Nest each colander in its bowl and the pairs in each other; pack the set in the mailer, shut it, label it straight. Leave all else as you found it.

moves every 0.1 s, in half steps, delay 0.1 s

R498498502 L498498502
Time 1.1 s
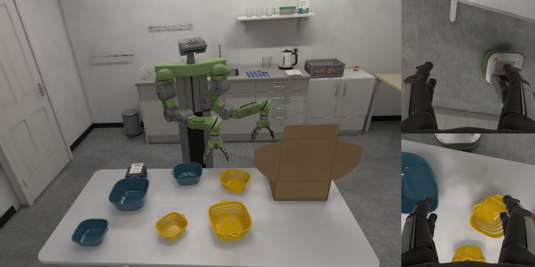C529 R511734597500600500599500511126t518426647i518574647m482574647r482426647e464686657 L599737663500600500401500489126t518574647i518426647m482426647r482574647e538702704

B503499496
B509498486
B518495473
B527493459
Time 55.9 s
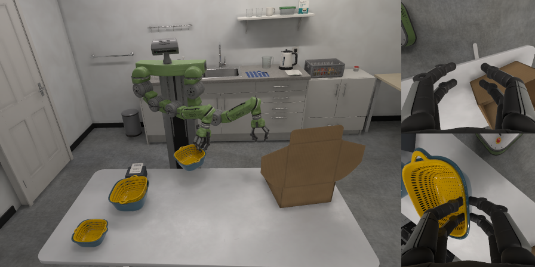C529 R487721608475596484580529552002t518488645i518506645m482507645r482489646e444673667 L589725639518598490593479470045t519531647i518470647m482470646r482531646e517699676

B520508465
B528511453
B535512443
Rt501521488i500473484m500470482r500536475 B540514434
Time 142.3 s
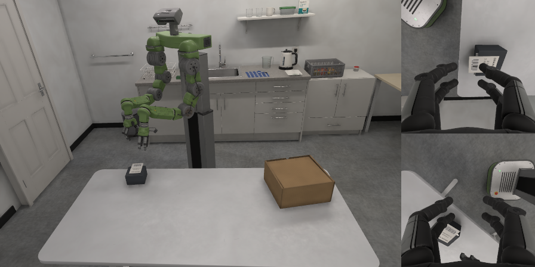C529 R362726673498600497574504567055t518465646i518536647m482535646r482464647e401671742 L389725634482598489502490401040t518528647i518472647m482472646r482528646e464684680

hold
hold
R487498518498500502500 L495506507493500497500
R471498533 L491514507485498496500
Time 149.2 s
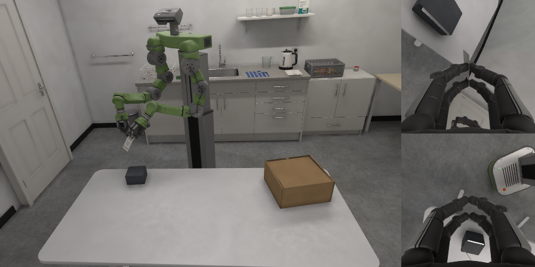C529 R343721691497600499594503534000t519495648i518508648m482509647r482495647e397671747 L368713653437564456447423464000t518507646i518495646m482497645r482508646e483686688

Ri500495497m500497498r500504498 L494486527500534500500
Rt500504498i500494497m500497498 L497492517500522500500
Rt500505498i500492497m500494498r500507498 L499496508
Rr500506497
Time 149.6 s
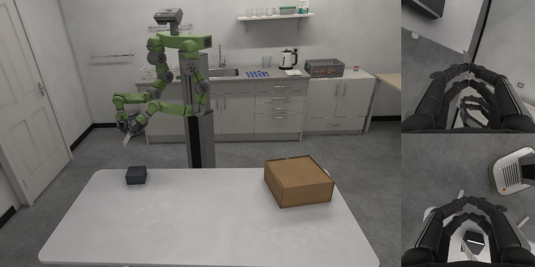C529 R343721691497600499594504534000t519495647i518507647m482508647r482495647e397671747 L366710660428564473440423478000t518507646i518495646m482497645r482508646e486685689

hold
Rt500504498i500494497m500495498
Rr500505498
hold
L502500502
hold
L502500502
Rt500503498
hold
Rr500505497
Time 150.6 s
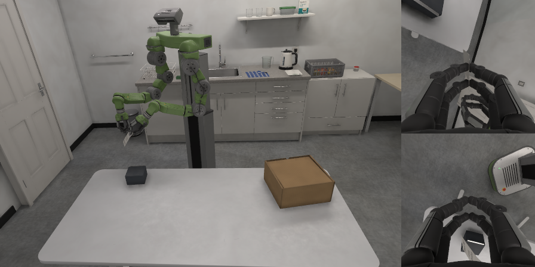C529 R343721691497600499594504534000t519494647i518507647m482508647r482495647e397671747 L366710660428564474439423479000t518507646i518495646m482497645r482508646e486685689

B501503504
Ri500495497m500496497 Lt500487493m500510495r500483491 B503508511
Ri500495498m500496498 B504514519
Rt500503498r500505498 B506519526
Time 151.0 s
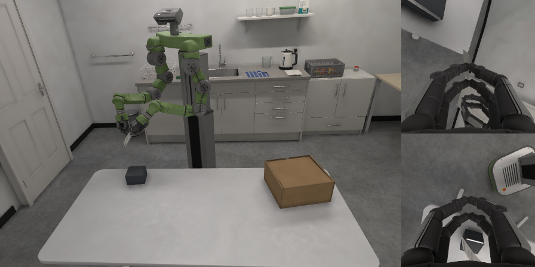C529 R344721687497600498593503536000t519494646i518507647m482508646r482495646e398671745 L368710657429564472440423478000t518507646i518495646m482496645r482508646e487685688

B508524534
Ri500495498m500496498 B510530542
L504500497 B511535548
B512539554
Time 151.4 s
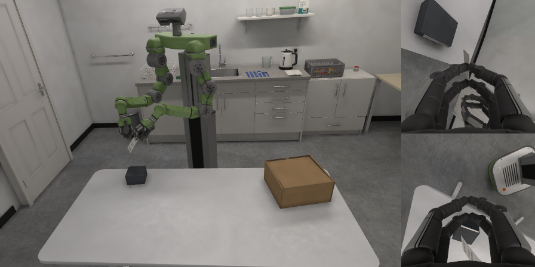C529 R356721664497600498589503546000t518494646i518506647m482508646r482495646e402671729 L383710636432564464443423471000t518506646i518495646m482496645r482508646e496685682

Ri500496498 B512543560
Rr500504498 B513547565
B514550570
Rt500503499 B515553574
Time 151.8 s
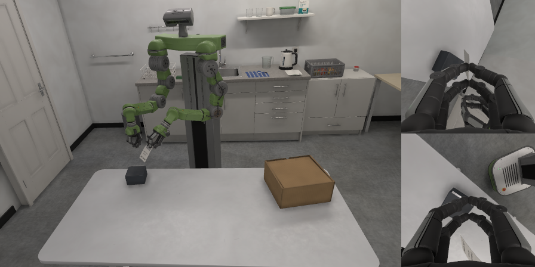C529 R384721624498600497577503563000t518494646i518507646m482508646r482495646e417671695 L417710602441564451450423460000t518506646i518495646m482496645r482508646e520685670

Rm500497498 Li500512495 B515556577
B516558580
B516560583
Rt500502498 B516560584
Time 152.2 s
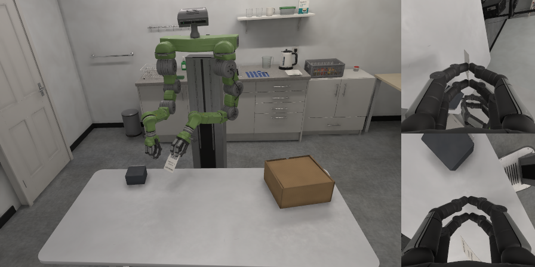C529 R420721591498600497563503578000t518494646i518507646m482508646r482495646e434671671 L457711576452564440460423450000t518506646i518495646m482496645r482508646e540685665

B516561584
B516561584
B516560583
Rt500503499 B516559581
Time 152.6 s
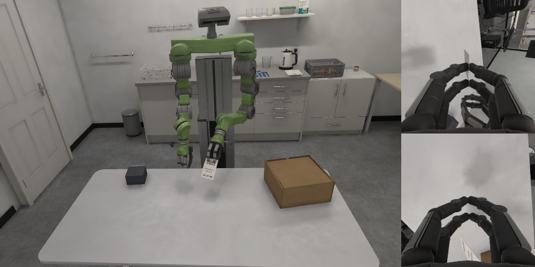C529 R472721562499600497541503591000t518493645i518506646m482508646r482496646e465671644 L511711558469564430473423441000t518506646i518495646m482496645r482508646e569685664

B516557578
R499498504500500500500 B515555576
B514551572
B514548568
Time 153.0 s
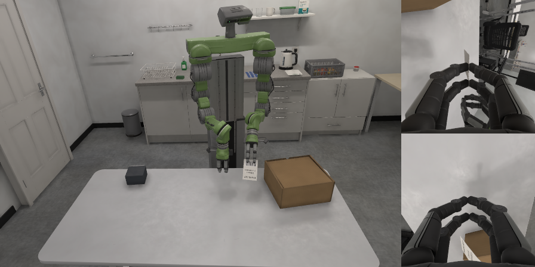C529 R525721548499600497519503598000t518493646i518506646m482508646r482496646e500671625 L564711552486564425488423437000t518506646i518495646m482496645r482508646e596685670

B513544562
B512541556
B511536550
B510532544
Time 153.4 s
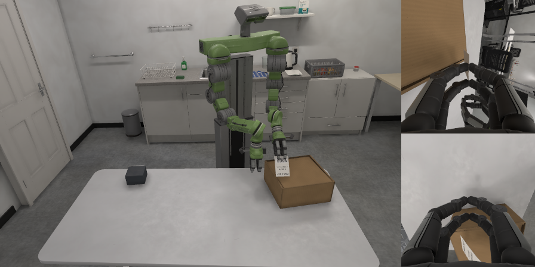C529 R567721546500600497500503600000t518493646i518506646m482508646r482496646e530671617 L605710557500564423500423436000t518506646i518495646m482496645r482508646e616685679

B508526537
Ri500497498 B506521530
B505515522
Rt500502499 B504510514
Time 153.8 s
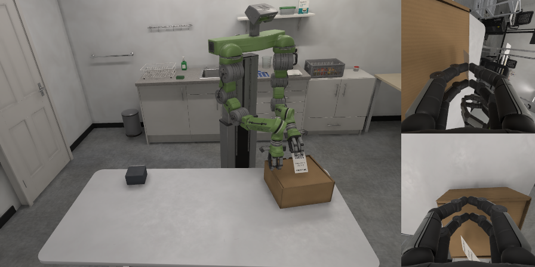C529 R593721549500600497489503599000t518494646i518507646m482508646r482496646e551671615 L629710564508564424507423436000t518506646i518495646m482496645r482508646e628685687

R494500499i500497499 B502505507
Rt500502499
hold
hold
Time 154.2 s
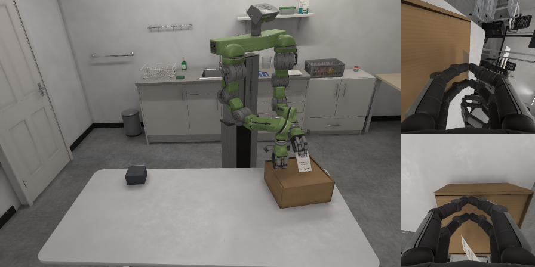C529 R596721549500600497488503599000t518494646i518507646m482508646r482496646e553671614 L631710565510564424507423436000t518506646i518495646m482496645r482508646e629685688

hold
hold
L494516503500502498500
R504500501m500497499 L486536502
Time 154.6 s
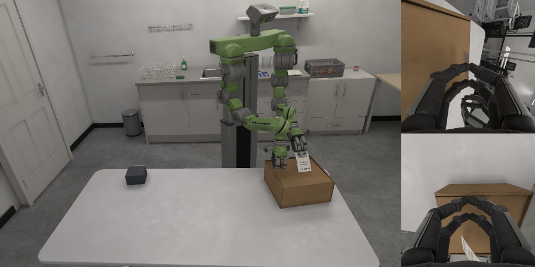C529 R595721549501600497488503599000t518494646i518507646m482508646r482496646e553671614 L631711565510564424507423436000t518506646i518495646m482496645r482508646e629685688

R519502503i500496499 L483544505500504498500m500510496r500483491
R539504506 L483546509502504498500
R566506508 L487544520
R586506507 L493542530500502498500
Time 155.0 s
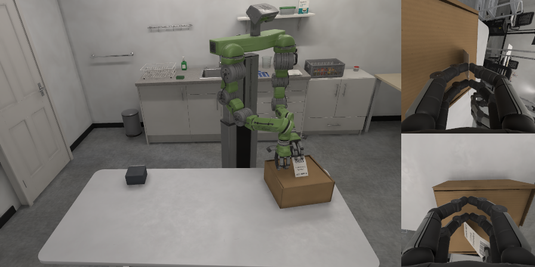C529 R604722549500600497488503599000t518493646i518506646m482509646r482496646e557671612 L627722566509565424504424435000t518506646i518495646m482496646r482507646e630686691

R597508509t500503499 L497542531
R599512509 L498544529
R586522509 L498540523
R568532509 L497536517
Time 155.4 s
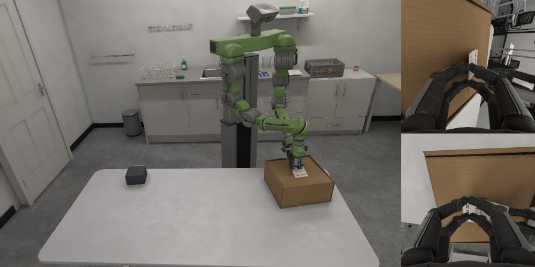C529 R622725551500600497488503599000t518494646i518506646m482509646r482496646e566670607 L627730572509564424503423436000t518506646i518495646m482496646r482507646e631686695

R538538508 L497520509
R511536506 L497506505
R497520505
R496506503
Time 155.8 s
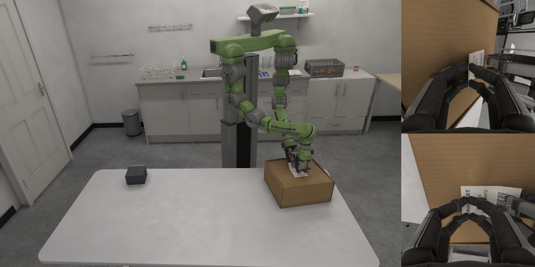C529 R629733552500600497488503599000t518494646i518506646m482509646r482496646e572670605 L627734573509564424503423436000t518506646i518495646m482496646r482507646e631686697

hold
hold
Rt500502499
hold
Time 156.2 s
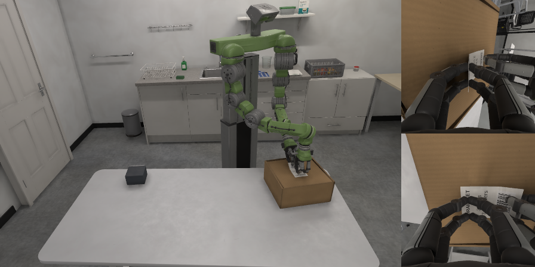C529 R629733552500600497488503599000t518494646i518506646m482509646r482496646e571671605 L627734573509564424503423436000t518506646i518495646m482496646r482507646e631686697

R496498501
R494498501
hold
hold
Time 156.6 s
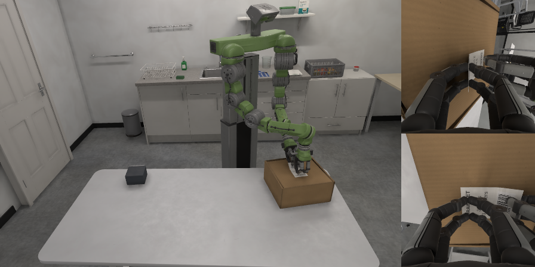C529 R629733552500600497488503599000t518493646i518506646m482509646r482496646e571671605 L627734573509564424503423436000t518506646i518495646m482496646r482507646e631686697

hold
R498508502m500496499
R497518505
R497522505
R497518505
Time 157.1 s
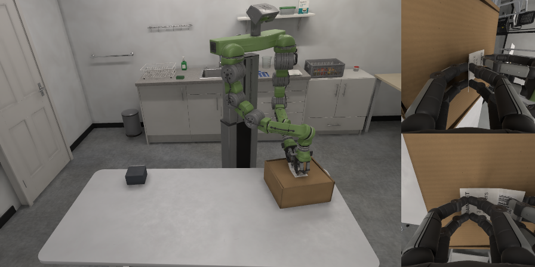C529 R629735552500600497488503599000t518493646i518506646m482509646r482496646e571672606 L627734573509564424503423436000t518506646i518495646m482496646r482507646e631686697

R497512505i500497499
Rt500506498i500493497m500492497r500508497
Rt500513494i500484492m500483492r500517491 L500500500t500487493i500511495
Rt500518491i500477487m500477487r500523486
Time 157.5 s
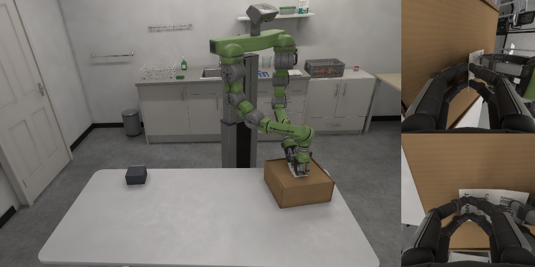C529 R629736552501600496488504599000t518493646i518506646m482508646r482496646e571672606 L627734573509564424503423436000t518506646i518495646m482496646r482507646e631686697

Lt500490495i500508497m500508497r500487493
Rt500517492i500476487m500477488r500523487 Lt500497499i500503499m500503499r500496498
Lt500501500i500499500m500499500r500501500
Lt500501500i500499500m500499500r500501500
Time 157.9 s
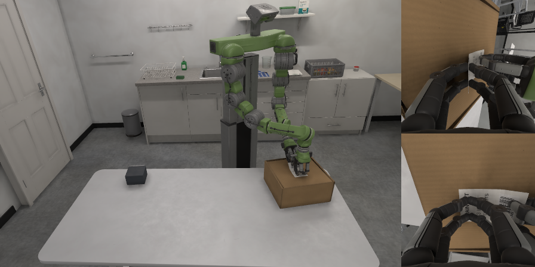C529 R629736552500600496488504599000t518495645i518505645m482507645r482497645e571672606 L627734573509564424503423436000t518507646i518495646m482495646r482508646e631686697

Lt500502500i500498500m500498500r500502500
Lt500502500i500497500m500498500r500502500
Rt500517492i500475487r500523487 Lt500506500i500492500m500492500r500506500
Lt500507500i500488500m500490500r500507500
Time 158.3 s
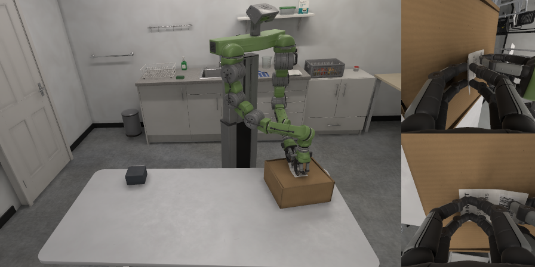C529 R629736552500600496488504599000t518496646i518506646m482507645r482497645e571672606 L627734573509564424503423436001t518509646i518492646m482493646r482510646e631686697

Lt500506500i500488500
Lt500504500i500490500
Rt500517491
hold
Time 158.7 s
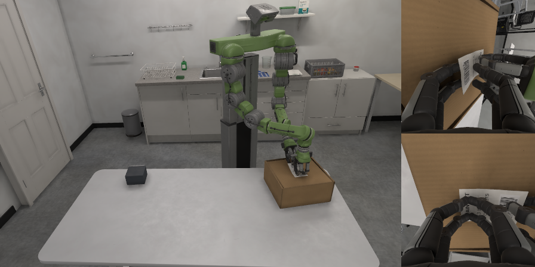C529 R629736552500600496488504599000t518496646i518506646m482507646r482497646e571672606 L627733573509564424503423436018t518516646i518482646m482484646r482517646e631686697

L501498504i500496501m500498501r500500501
hold
L501498504m500499500
Li500499501
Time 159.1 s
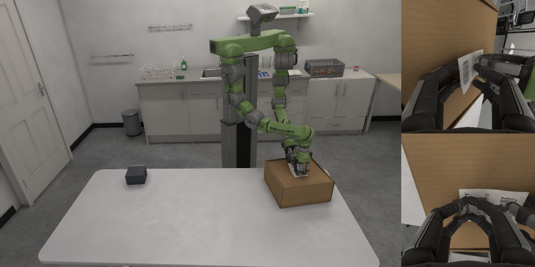C529 R629736552500600496488504599000t518496646i518506646m482507646r482497646e571672606 L627733573509564424503423436021t518517646i518480647m482482647r482517647e631686697

L499496504
L499496504i500500501
L499496506i500501500
L499498508i500502500
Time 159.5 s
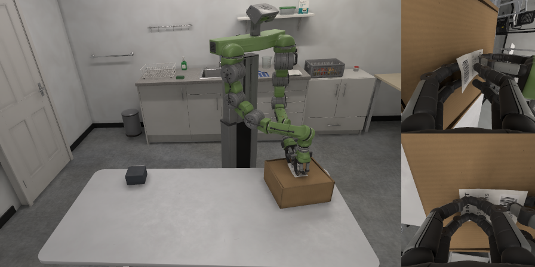C529 R629736552500600496488504599000t518496646i518506646m482507646r482497646e571672606 L627733573509564424503423436021t518517646i518480648m482483646r482517647e631686697

L500498510i500502499
L500496512
L498496511i500501499
L497498507
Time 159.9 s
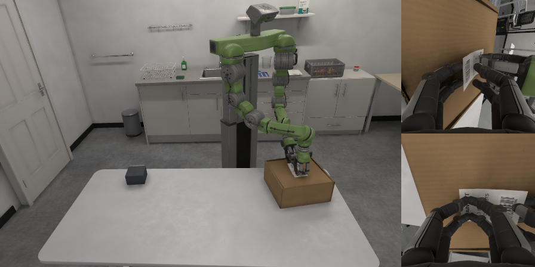C529 R629736552500600496488504599000t519496646i518506646m482507646r482497646e571672606 L626732575509564424503423436018t518517646i518483647m482483646r482517647e632685699

L499498506
L499498506
L499498506
L499498504
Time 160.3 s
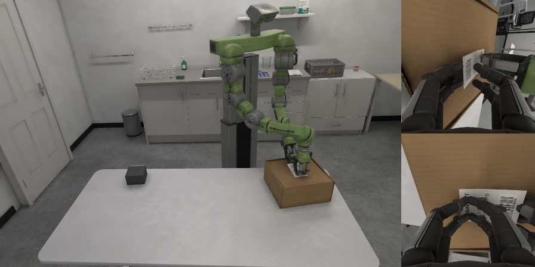C529 R629736552500600496488504599000t519496646i518506646m482507646r482497646e571672606 L626732577509564424503423436018t518517646i518483646m482483646r482517647e632685700

hold
hold
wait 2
L498500498
hold
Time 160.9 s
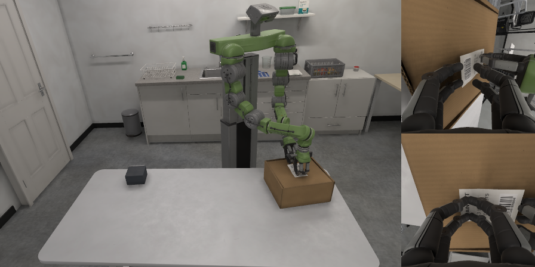C529 R629736552500600496488504599000t519496646i518506646m482507646r482497646e571672606 L626732577509564424503423436018t518517646i518483646m482483646r482517647e632685700

hold
hold
L498498502
L499498506
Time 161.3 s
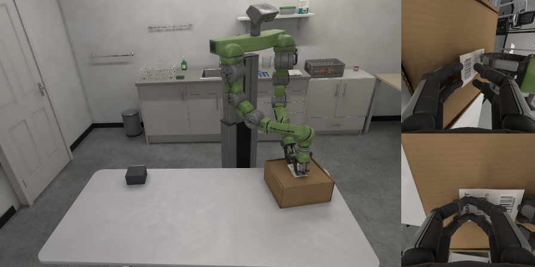C529 R629736552500600496488504599000t519496646i518506646m482507646r482497646e571672606 L626732577509564424503423436018t518517646i518483646m482483646r482517647e632685700

L499498508
L499498508
L497500507
L497500507
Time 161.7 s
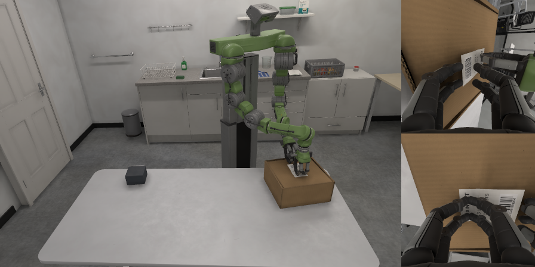C529 R629736552500600496488504599000t519496646i518506646m482507646r482497646e571672606 L626731578509564424503423436018t518517646i518483646m482483646r482517647e632684701

L499498506
L499498508
L499498508
L499498508
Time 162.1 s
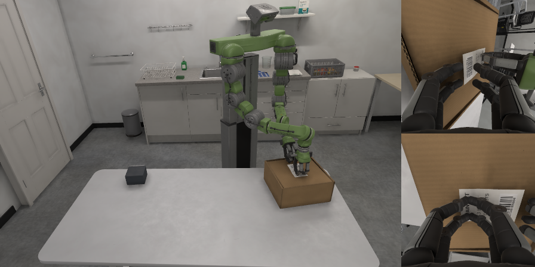C529 R629736552500600496488504599000t519496646i518506646m482507646r482497646e571672606 L626731579509564424503423436018t518517646i518483646m482483646r482517647e633684703

L498496511
L498496512
L497498509
hold
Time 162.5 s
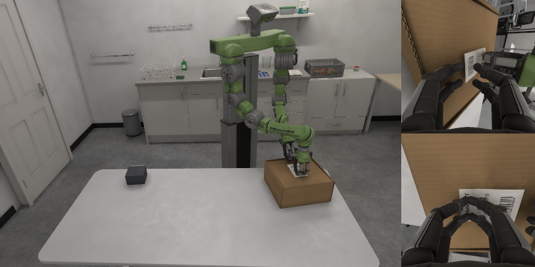C529 R629736552500600496488504599000t519496646i518506646m482507646r482497646e571672606 L626731582509564424503423436018t518517646i518483646m482483646r482517647e633683705

hold
L500500500
L500498502t500503500i500497500m500497500r500503499
L508486513506500501500t500509500i500491500m500492500r500509499
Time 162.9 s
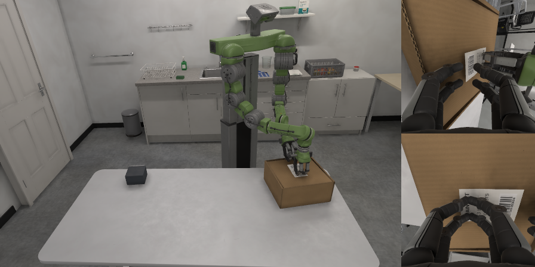C529 R629736552500600496488504599000t519496646i518506646m482507646r482497646e571672606 L625731582509564424503423436018t518517646i518483646m482483646r482517647e634683705

L516470526511500502500t500511500i500489500m500490500r500511500
L525452541516500501500t500508500
L530440550523500502500
L531436552525500502500
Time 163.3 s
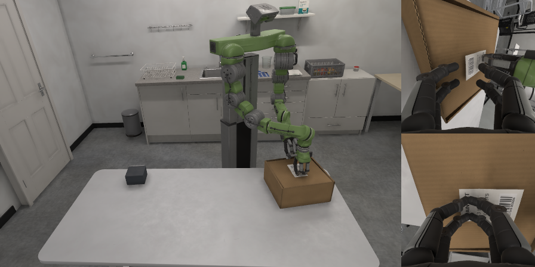C529 R629736552500600496488504599000t519496646i518506646m482507646r482497646e571672606 L630723589508571430504430429039t518528647i518473646m482473646r482527647e631680710

L530440548523500502500
L524452539518500501500
L516468526512498500500
L508484513506498501500
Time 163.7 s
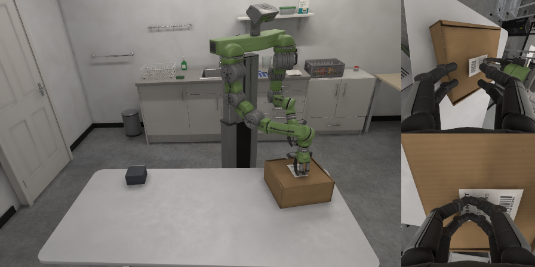C529 R629736552500600496488504599000t519496646i518506646m482507646r482497646e571672606 L635713598506580440505440420040t518528647i518472646m482472646r482528647e627677711

hold
L500498500502500500500
hold
hold
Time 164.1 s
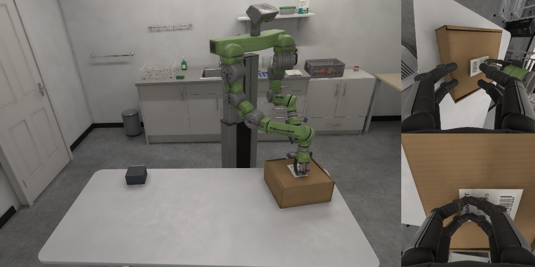C529 R629736552500600496488504599000t519496646i518506646m482507646r482497646e571672606 L636711600507582443506443418040t518528647i518472646m482472646r482528647e626677710

hold
hold
hold
hold
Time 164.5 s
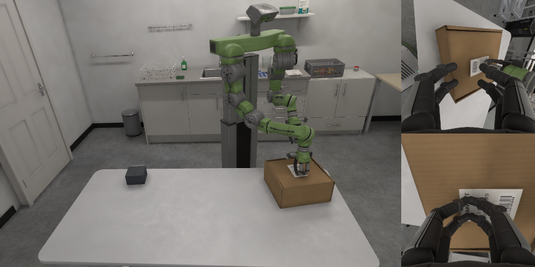C529 R629736552500600496488504599000t519496646i518506646m482507646r482497646e571672606 L636711600507582443506443418040t518528647i518472646m482472646r482528647e626677710

hold
hold
hold
R496500503
R497490507
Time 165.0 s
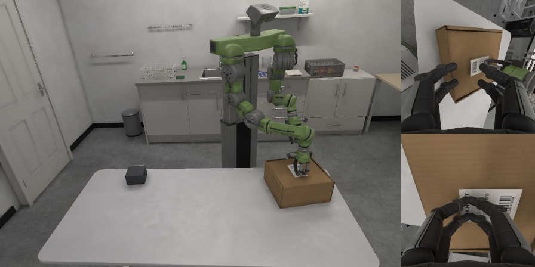C529 R629736553500600496488504599000t518496646i518506646m482507646r482497646e571672606 L636711600507582443506443418040t518528647i518472646m482472646r482528647e626677710

R497484521
R496484537
R493496546
R493506544
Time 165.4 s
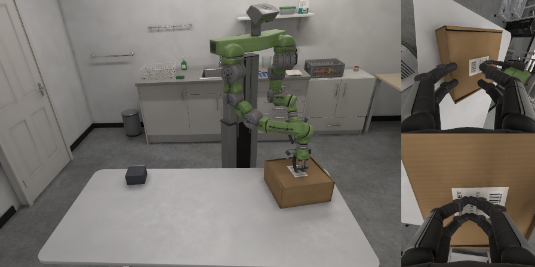C529 R628733558501600497488504599000t518496646i518506646m482507646r482497646e569673608 L636711599507582443506443418040t518528647i518472646m482472646r482528647e627677710

R494514527
R499518508
R500514500t500514492i500479488m500481490r500519489
R498508500t500507497i500489495m500491496r500509496
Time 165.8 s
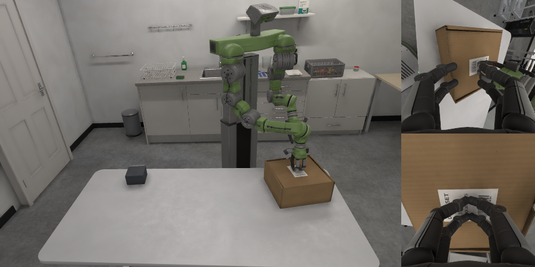C529 R628736562501600496488504599000t519496646i518506646m482507646r482497646e567675612 L636711600507582443506443418040t518528647i518472646m482472646r482528647e626677710

Rt500512494i500482491m500484492r500516491
R498506500t500516491i500475486m500477487r500523486
R498498502
R497490505t500517491i500474486m500476487
R497484519r500523487
R494486537
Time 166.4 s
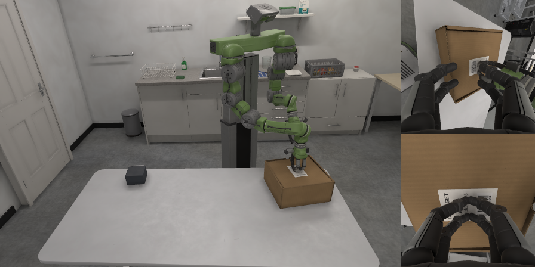C529 R628735563500600497488503599000t519496646i518506646m482507645r482497646e566675612 L636711600507582443506443418040t518528647i518472646m482472646r482528647e626677710

R493494546
R493506544m500477488
R496514527
R498518511
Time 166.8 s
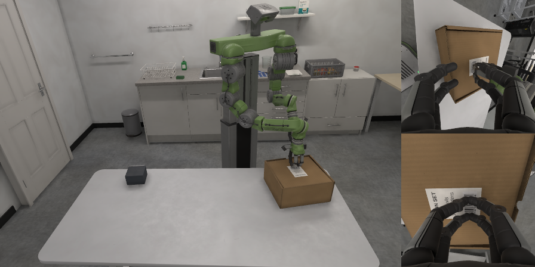C529 R627734571501600496488504599000t519496646i518506646m482507645r482497646e563676617 L636711600507582443506443418040t518528647i518472646m482472646r482528647e627677710

R500514500t500514492i500479488m500481490r500519489
Rt500507497i500489495m500491496r500509496
Rt500512494i500482491m500484492r500516491
Rt500517491i500475486m500477487r500522486
Rr500523486
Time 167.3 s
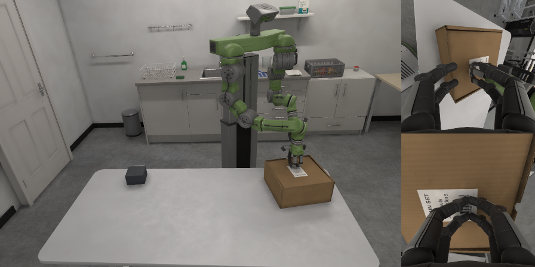C529 R627737572500600496488504599000t519496646i518506646m482507646r482497646e563676617 L636711600507582443506443418040t518528647i518472646m482472646r482528647e626677710

hold
Rm500476488
hold
R498504500m500477488r500522487
R498488500t500507495i500485492m500487493r500512493
R494466501t500490500i500506499m500506499r500491500
R480444499t500478500i500520500m500519500r500477501
R460436500498500500500t500479501i500522501m500520501r500476501
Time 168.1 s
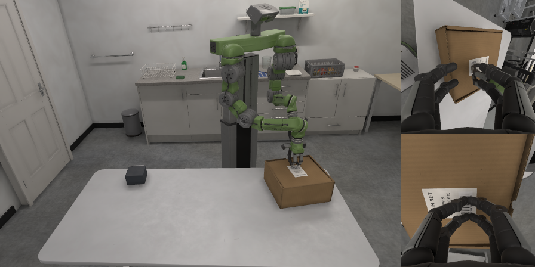C529 R626732572501600497488503599000t519491646i518507645m482509645r482494645e562676617 L636711599507582443506443418040t518528647i518472646m482472646r482528647e626677710

R437440498496500501500t500485501
R420448496
R418456495498500500500
R426462495
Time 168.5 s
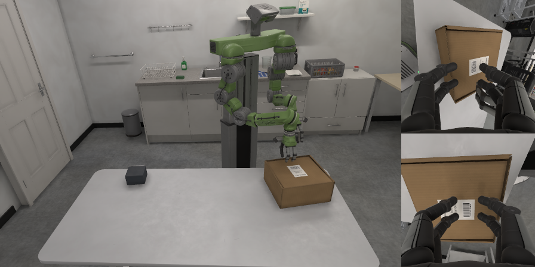C529 R612720571501600494488506599038t519473647i518527647m482527646r482473647e554673621 L636711600506582443506443418040t518528647i518472646m482472646r482528647e626677710

R445472497498500502500i500501500
R463480498498500502500
R479490497
hold
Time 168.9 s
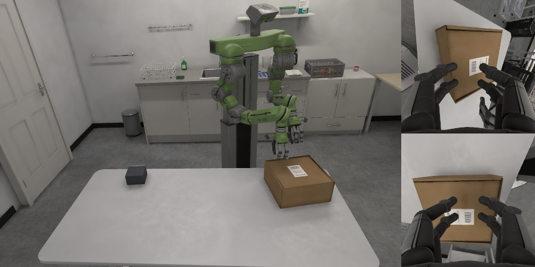C529 R602714570501600493488507599039t519472647i518528647m482527646r482472647e548671626 L636711600507582443506443418040t518528647i518472646m482472646r482528647e626677710

hold
hold
hold
hold
